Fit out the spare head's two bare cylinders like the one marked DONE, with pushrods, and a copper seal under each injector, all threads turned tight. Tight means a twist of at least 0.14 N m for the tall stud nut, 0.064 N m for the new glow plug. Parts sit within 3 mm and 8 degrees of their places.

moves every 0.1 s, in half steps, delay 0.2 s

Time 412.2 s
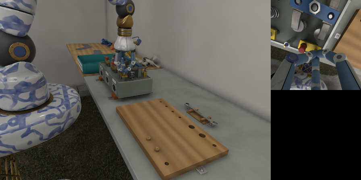C524 R487558434500600502521502402000t500494645i508504645m493504645e434448394

hold
R500500500500500500500
hold
hold
R502500499
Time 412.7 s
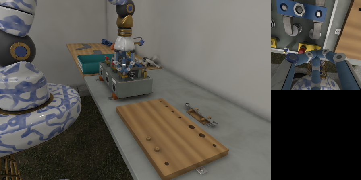C524 R487558434499600502509502400000t500494645i507504645m493504645e434448394

hold
R502500499500498500500t500504497i493496495m507496495
R502502499500496500500t500497500i500500499m500500499
R502500499499488498500t500491501i506504501m494504501
R502496499499478498500t500490502i507504502m493505502
R500494500500458500500t500490502
R500492500502434499500t500495501
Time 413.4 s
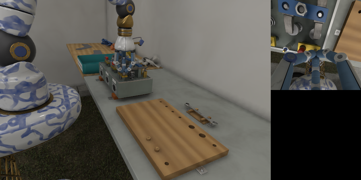C524 R488558433500600502515502401006t500489645i510506645m490505645e434448394

R500494500501410497500t500499501i502501501
R500498500501390497500t500501500
R500500500499382498500
R502500499499380498500
R500500500501380497500
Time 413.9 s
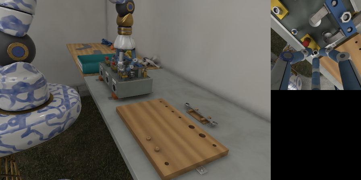C524 R488557433500600502579501439018t500483647i514508647m486508646e435448391

R500500500502380499500
R500500500502380499500
R500500500501380497500
R499500498501380497500
R500498500499380498500
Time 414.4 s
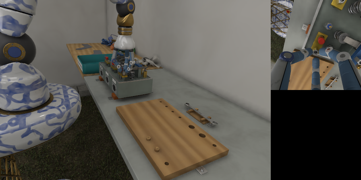C524 R488557433500600502591499542018t500483646i515508647m485508646e437448389

R502500499499380498500
R502500499501380497500
R500500500501380497500
R500500500501378497500
R500500500501380497500
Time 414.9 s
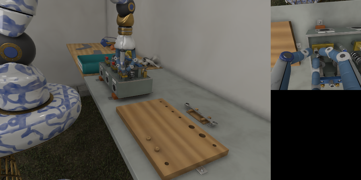C524 R488557433500600502504498600018t500483646i515508647m485509646e439448386

R500500500501380497500
R500500500501380497500
R500500500499380498500
R499498498499380498500
R500500500501380497500
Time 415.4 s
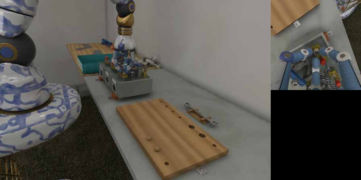C524 R488557433500600502413499549018t500483646i515508647m485509646e441448384

R500504500502380499500
R500508500502382499500
R500508500502418499500
hold
R498500501500494500500
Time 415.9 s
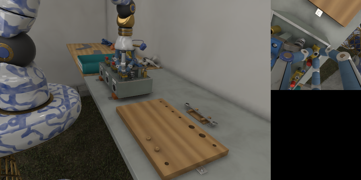C524 R488558433499600502415500447018t500483646i515508647m485509646e445449381

hold
Rt500501500i499499500m501499500
R500502500t500505500i496498500m504498500
R500504500500502500500
R500502500500504500500t500505500i495497500m504498500
R500500500500506500500t500505500i495497500m502499500
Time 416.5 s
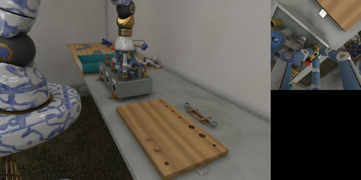C524 R488559434499600502419501441016t500484646i514508647m486508647e446450380

R499500498500524500500t500501500i499499500m501499500
R500500500500546500500t500504498i495497497m506496497
R500500500498574501500t500507495i490494493m511493493
R502502499499598503500t500510494i487494492m513492492
R502502499499610503500t500505497i492497496m507495496
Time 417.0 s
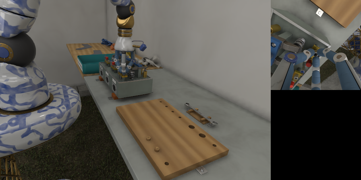C524 R488559434499600502410501457009t500488647i511506647m489507647e445449381

R502502499498614501500t500501500i495498498m505497498
R502502499498614501500t500501500i495497497m506497497
R502504499499614503500t500502499i493496496m507496496
R502504499499614503500t500503498i492496495m508495495
R502504499499614503500t500504498i491495495m509495495
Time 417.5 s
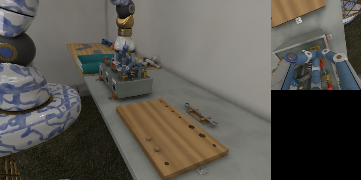C524 R488558433500600502413499550001t500493644i508504645m492505645e442449384

R502504499498614501500t500504498i490494494m510494494
R502502499498614501500t500505498
R502502499499614503500
R502502499501614502500
R502504499499614503500
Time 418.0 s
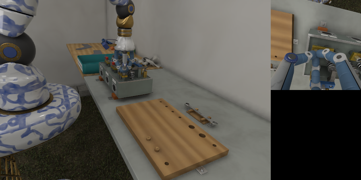C524 R488559434500600502499498600000t500494644i508504645m492504645e440448387

R502504499499614503500
R502504499499614503500
R502504499498614501500
R502504499498614501500
R502504499499614503500
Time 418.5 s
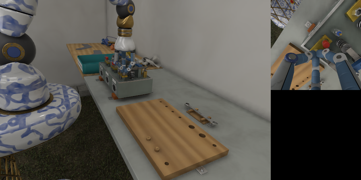C524 R488559434499600502586499552000t500494644i508504645m492504645e438448389

R502504499501616502500
R502504499498614501500
R502504499498614501500m510495494
R502504499499614503500
R502504499501614502500
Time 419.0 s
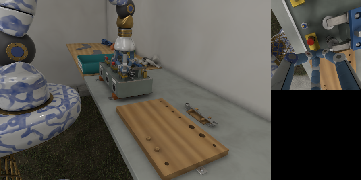C524 R488559434500600502588501452000t500493644i508504645m492504645e436448392

R502504499498610501500
R502504499498576501500
R502504499500534500500
Ri490494494
hold
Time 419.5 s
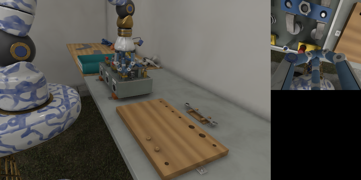C524 R488559433499600502514502401000t500493644i507504645m492504645e434448394

Rt500505497
R502502499500496500500t500503498i493496495m507497495
R502502499500494500500t500496501i500500499m500501499
R502498499500488500500t500491502i506504501m494504501
R502496499499478498500t500490503i508505502m493505502
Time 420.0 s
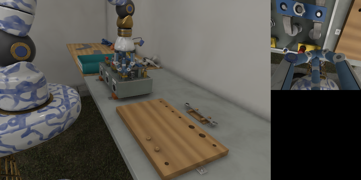C524 R488559433500600503511503401000t500493644i507504645m492504645e433448394

R501494502499456498500t500491502
R500492500499434498500t500497501
R500494500500410500500
R500498500502392499500
R500500500501382497500
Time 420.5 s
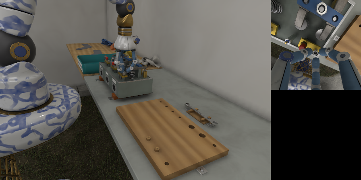C524 R488557433500600502548502412018t500482647i515508646m486508646e434448393

R500500500501380497500
R500500500501380497500
R502500499501378497500
R500500500501380497500
R500500500499380498500
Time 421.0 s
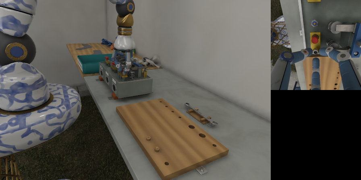C524 R488557434500600502600500500018t500483647i515509646m485509646e436448390

R500500500499380498500
R500500500501378497500
R500500500502380499500
R500500500499380498500
R500500500499380498500
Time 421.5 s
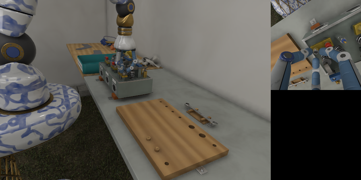C524 R488557433500600502545498589018t500483647i515509646m485509646e438448388

R500500500501380497500
R500500500501380497500
R500500500501380497500
R500498500501380497500
R499498498502380499500
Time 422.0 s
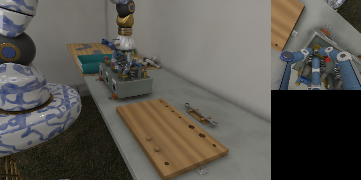C524 R488557433500600502441498581018t500483647i515509646m485509646e440448385

R499500498501378497500
R500500500501378497500
R500504500501380497500
R500508500501384497500
R500508500499420498500
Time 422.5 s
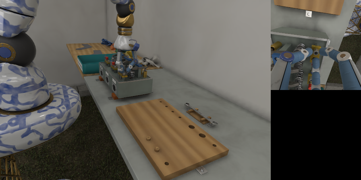C524 R488557433500600502401500484018t500483647i515509646m485509646e443449382

R500504500500466500500
hold
hold
R500502500500502500500t500502500i499499500m501499500
Rt500505500i496498500m503498500
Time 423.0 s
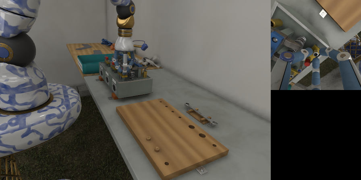C524 R488559433499600502420501441018t500483647i515509646m485509646e445449381

R500502500500504500500t500505500
R500500500500510500500t500505500i496498500m504498500
R500500500500528500500t500505500i496498500m504498500
R500500500500552500500t500500499i496498500m499500500
R499500498499580503500t500502499i499499499m501499499
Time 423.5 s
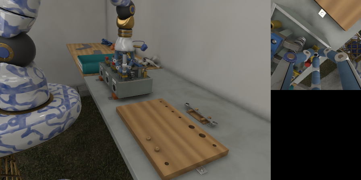C524 R488559434499600502416501446010t500488647i511507647m488507647e446450381

R499500498499602503500t500506497i494497496m506495496
R500500500499612503500t500511495i490495493m512492493
R500500500498612501500t500511495i488494493m513491493
R500502500499614503500t500505498i496498499m504497499
R500504500499614503500i495497498m505497498
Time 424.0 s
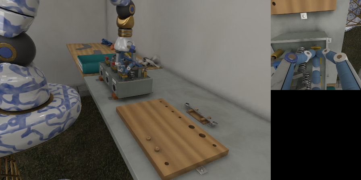C524 R488559433499600502403499525001t500493645i508504645m491505645e443449383

R502504499499614503500t500502499i494496497m506497497
R502504499499614503500t500503498i493496496m507496496
R502504499499614503500t500504498i492495495m508496495
R502504499499614503500t500505497i491495494m509495494
R502504499499614503500t500506497i489494494m510494494
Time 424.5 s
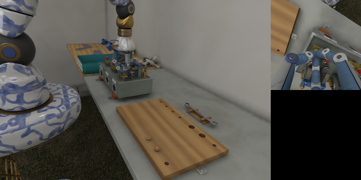C524 R488559433500600503472497596000t500494644i508505645m492504645e440448386

R502504499499614503500
R502504499499614503500
R502504499499612503500
R502504499499614503500
R502504499499614503500
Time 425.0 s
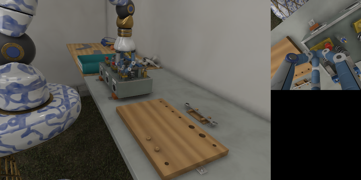C524 R488559434500600503569498573000t500494645i508504645m492504645e438448389

R502504499499614503500i489494493m510495494
R502504499499614503500
R502504499498614501500
R502504499498614501500t500507496
R502504499499614503500
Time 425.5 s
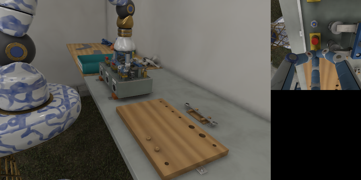C524 R488559434500600503597501478000t500493645i507504645m492504645e436448391

R502504499499612503500e490502519
R502504499499614503500
R502504499498606501500
R502504499498568501500
hold
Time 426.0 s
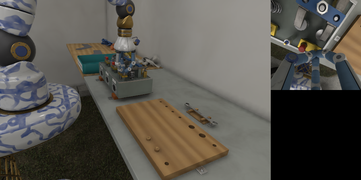C524 R488559433500600502531502405000t500493645i507504645m492503645e433448395

R502504499500504500500
hold
Ri490495494
R502502499t500503498i494497496m506497496
R500502500499494498500t500495501i502501500m499502500
R500500500499486498500t500490502i507504502m494505502
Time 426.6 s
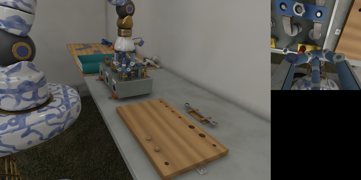C524 R488559433500600502510502401000t500493645i507504645m492504645e433449396

R500496500500474500500t500490502i508505502m493505502
R500494500500452500500t500491502
R500494500499428498500t500497501
R500496500499404498500
R500498500500388500500t500501500
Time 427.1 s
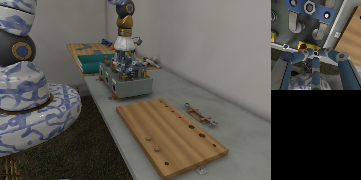C524 R488558433500600502530502405016t500483647i514508646m486508646e433448395

R502498499502382499500
R502498499501380497500
R500500500501380497500
R500500500499380498500
R500500500500380500500
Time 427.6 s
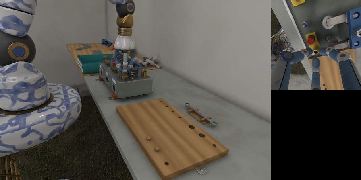C524 R488558433500600502596500472018t500483647i515509646m485509647e435448392

R500500500502380499500
R500500500502380499500
R500500500501380497500
R500500500501378497500
R500500500501378497500
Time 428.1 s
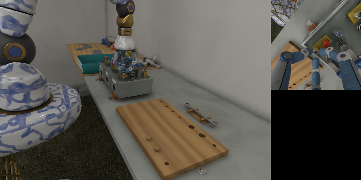C524 R488558433500600502569499573018t500483647i515509646m485509647e437448389

R502500499499380498500
R500500500499380498500
R500500500501380497500
R500500500502380499500
R500498500502380499500
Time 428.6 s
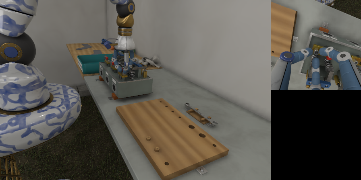C524 R488558433500600502466498594018t500483647i515509646m485509647e439448387

R500498500501380497500
R499500498501380497500
R500502500501380497500
R500504500501380497500
R500508500501388497500
